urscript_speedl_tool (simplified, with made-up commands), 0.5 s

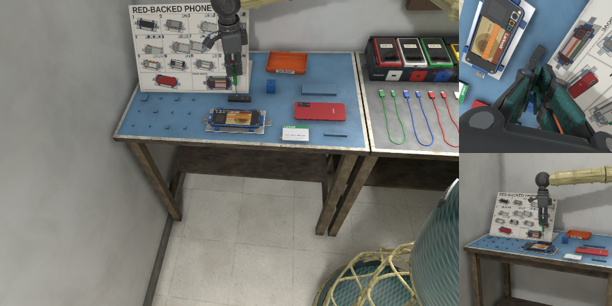R -44 628 795, 1 100 0, -12 0 99, 6. Base. Camera 1585, -8 81 59, 100 9 0

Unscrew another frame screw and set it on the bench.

speedl(in_tool([0.002, -0.001, 0.020, 0.00, 0.00, 0.00]), a=5)
rq_move(255)
set_base([0.000, 0.000, 0.000])
